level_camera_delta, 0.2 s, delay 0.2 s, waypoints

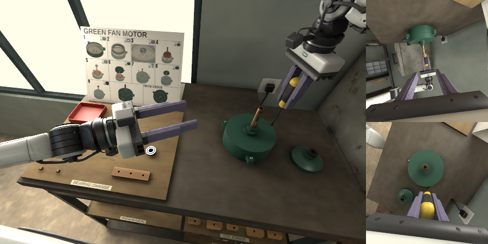R 316 357 399, 0 100 0, -17 0 99, 29. L 8 309 295, 93 6 35, -35 0 94, 60. Base. Head 12 49. Camera 534, 0 75 66, 100 0 0

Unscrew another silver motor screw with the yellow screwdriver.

R500502500499389500471 L500500500499500500500 B500500500
